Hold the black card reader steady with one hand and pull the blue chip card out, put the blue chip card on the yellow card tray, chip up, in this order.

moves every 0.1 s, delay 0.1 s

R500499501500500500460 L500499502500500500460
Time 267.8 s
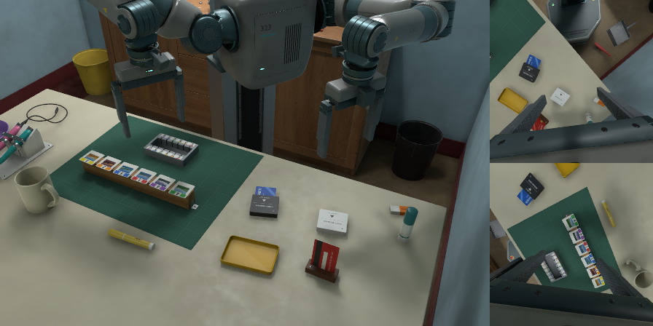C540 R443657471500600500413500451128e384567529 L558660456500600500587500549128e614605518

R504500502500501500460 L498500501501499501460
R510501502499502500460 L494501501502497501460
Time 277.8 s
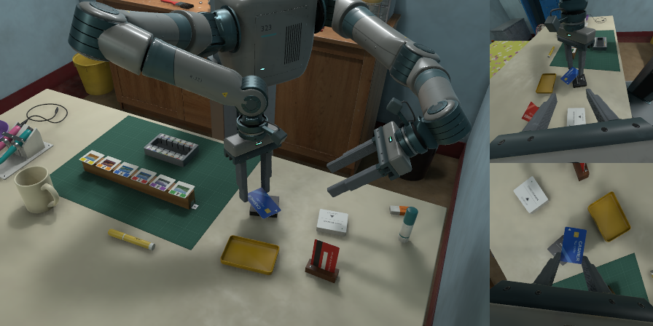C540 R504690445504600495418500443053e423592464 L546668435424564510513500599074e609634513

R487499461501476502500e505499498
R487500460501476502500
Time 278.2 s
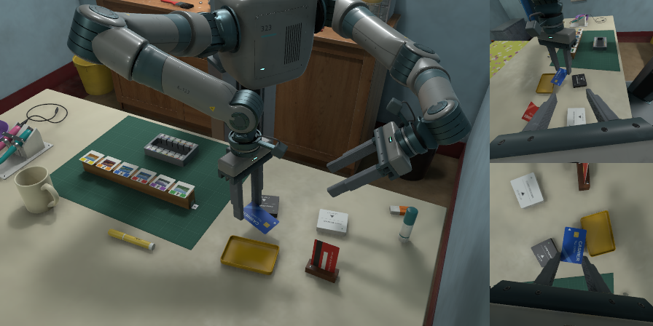C540 R500690432503600498436500423053e423593464 L546668435424564510513500599074e609634513

R487502461500477503500e516502492
R488503465500479503500e516500493
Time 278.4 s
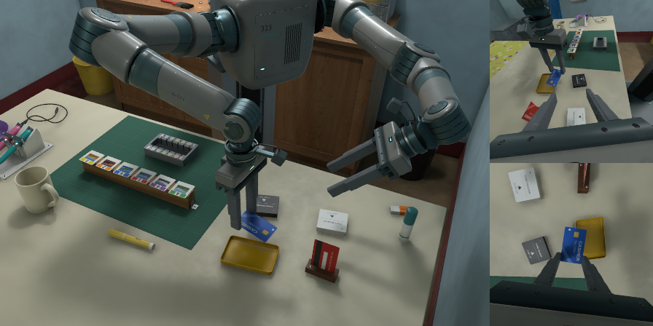C540 R497691425502600499447501415053e425595462 L546668435424564510513500599074e609634513

R490503470500482502500e515502493
R493503478499487501500
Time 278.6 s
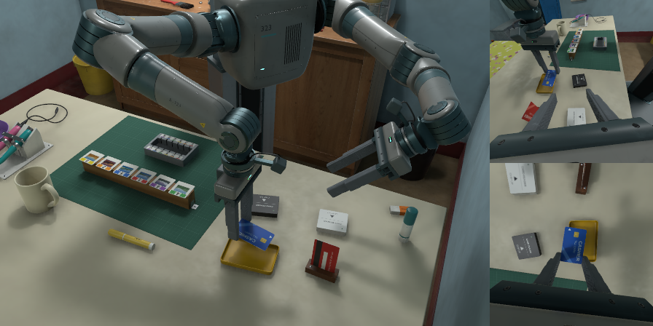C540 R495691418501600500459500409053e427594461 L546668435424564510513500599074e609634513

R495502486499491501500
R497501493
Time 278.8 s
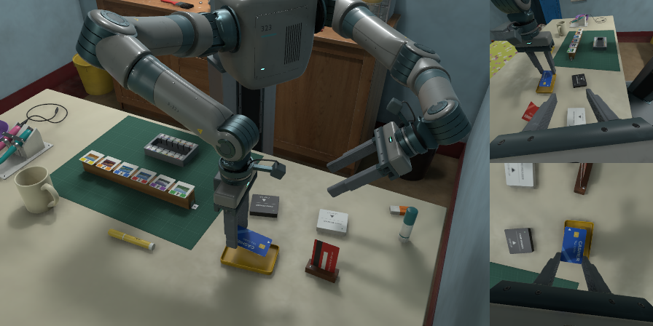C540 R494692414500600500467500406053e429595461 L546668435424564510513500599074e609634513

hold
R500499500500499500500
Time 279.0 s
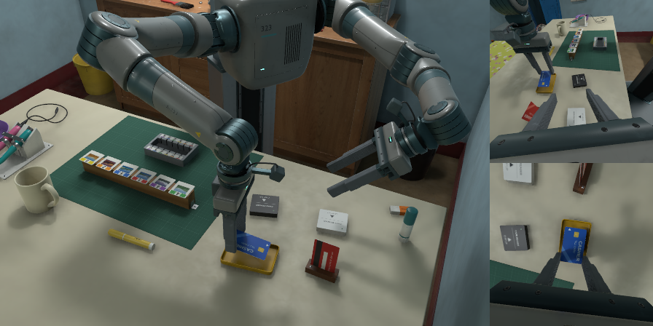C540 R493693412499600500470500404053e429595460 L546668435424564510513500599074e609634513

hold
hold
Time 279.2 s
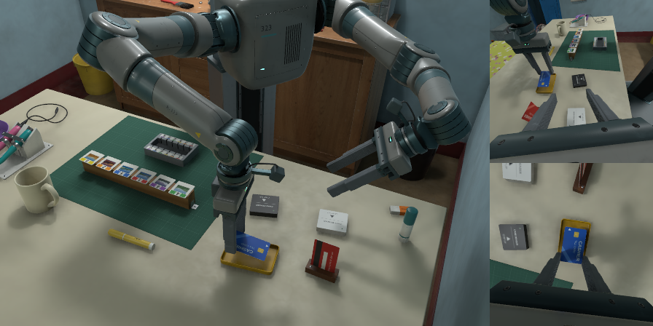C540 R493693412499600499471499404053e429596460 L546668435424564510513500599074e609634513

hold
R501503501
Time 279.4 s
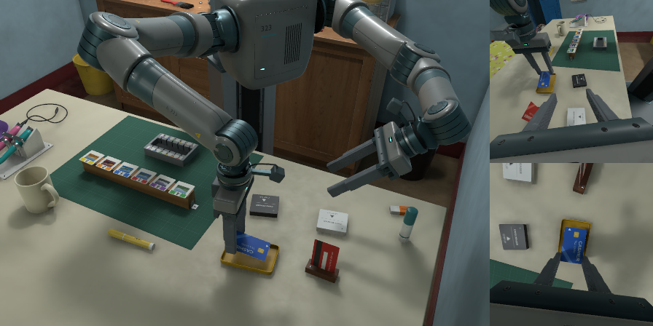C540 R493693412499600500471500404053e429596460 L546668435424564510513500599074e609634513

R501507501
R501513501
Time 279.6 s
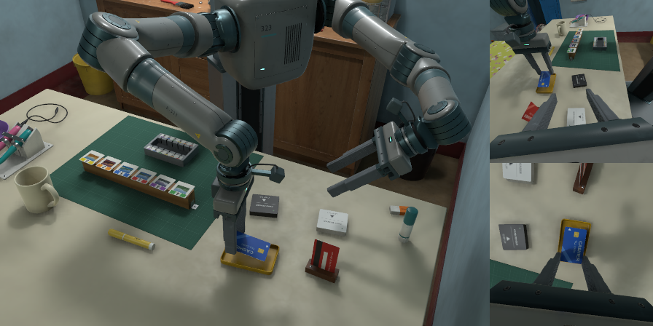C540 R493693412500600500471500404053e429596460 L546668435424564510513500599074e609634513

R501515501
R501513502501500500500
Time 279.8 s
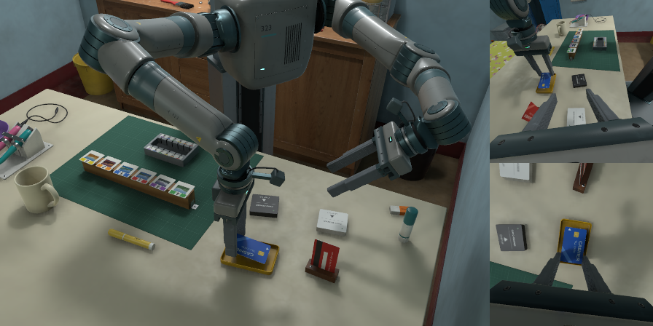C540 R493696411499600500471500404053e430597460 L546668435424564510513500599074e609634513

R501509502
R501504502500500500500
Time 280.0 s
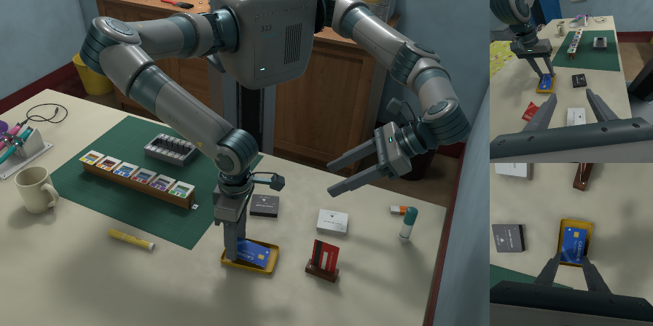C540 R493698412499600500471500404053e430598459 L546668435424564510513500599074e609634513

hold
hold
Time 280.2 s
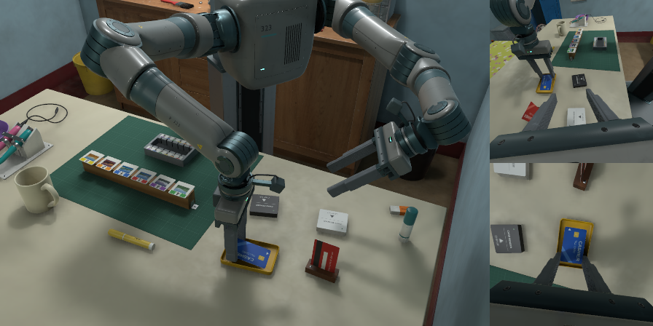C540 R493699412499600501471500404053e431598459 L546668435424564510513500599074e609634513

hold
R500498501500500500513
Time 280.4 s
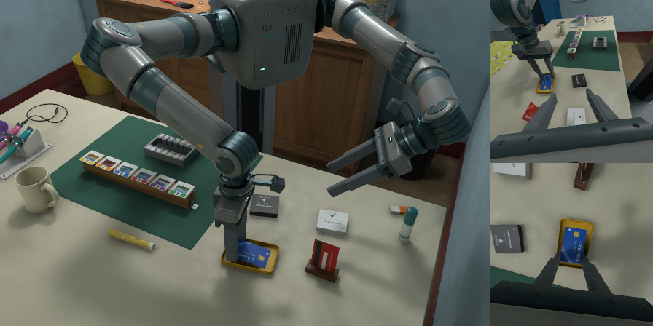C540 R493699412499600500471500404053e431598459 L546668435424564510513500599074e609634513

hold
hold
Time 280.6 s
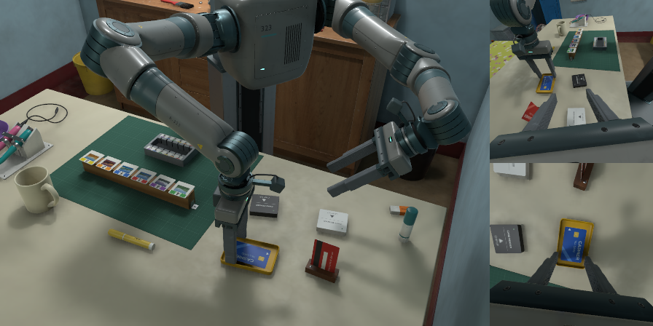C540 R493699412499600500471500404066e431598459 L546668435424564510513500599074e609634513

hold
R500498501500500500524
